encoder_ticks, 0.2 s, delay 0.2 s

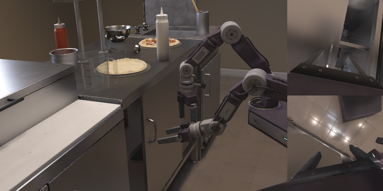R joints 27 28 109 0 43 -27, 380 -349 647, 0 0 -100, 0 100 0, 110. L joints -44 65 88 -1 -43 0, 534 -277 626, 67 -66 -34, 70 71 0, 91. Torso joints 367. Camera 1093 1080 1379, -31 -89 -35, -94 35 -6
2351,2365,3293,2048,2535,1745,110,1546,2789,3048,2039,1554,2052,91,367

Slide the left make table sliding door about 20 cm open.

2351,2365,3293,2048,2535,1745,110,1553,2773,3098,2030,1522,2056,110,367
